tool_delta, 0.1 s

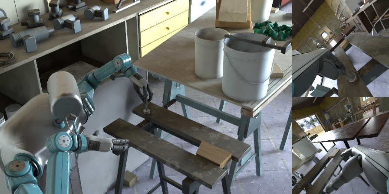R -158 890 1169, 28 43 86, 92 15 -37, 96, tips 15 -12 123, 21 106 124, 4 106 125. L -40 1028 1639, 21 96 -18, -72 28 64, 0, tips 15 -40 124, 21 -51 125, 3 -55 126. Camera 1899, -2 52 85, 100 4 0

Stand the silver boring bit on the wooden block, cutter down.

R500500500 L500499495t501493498i500503499m500504498
